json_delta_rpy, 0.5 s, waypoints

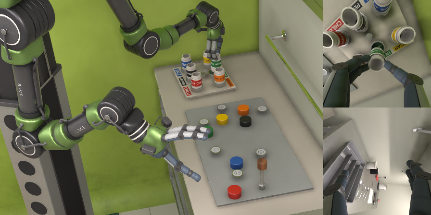R 532 -257 404, 98 -6 -20, 20 -2 98, 126, tips 0 -75 146, 12 74 147, -12 74 147. L 330 727 116, 0 -1 -100, 16 99 -1, 29, tips 0 23 144, 12 -23 145, -12 -23 145. Base. Camera 836 -1210 1246, -31 76 -57, 95 31 -10

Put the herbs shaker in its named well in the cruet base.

{"right": {"position": {"x": -0.5, "y": 0.0, "z": 0.3}, "rotation": {"roll": 0.0, "pitch": -0.1, "yaw": 0.0}, "index": {"index_x": 0.0, "index_y": -0.1, "index_z": 0.0}, "middle": {"middle_x": 0.0, "middle_y": -0.1, "middle_z": 0.0}}, "left": {"position": {"x": -12.8, "y": 2.6, "z": -11.4}, "grip": 0.11, "thumb": {"thumb_x": 0.0, "thumb_y": -16.1, "thumb_z": -4.7}, "index": {"index_x": 0.0, "index_y": 14.9, "index_z": -3.9}, "middle": {"middle_x": 0.0, "middle_y": 14.9, "middle_z": -3.9}}, "base": {"forward": 0.1, "left": 0.1, "turn_left": 0.0}}
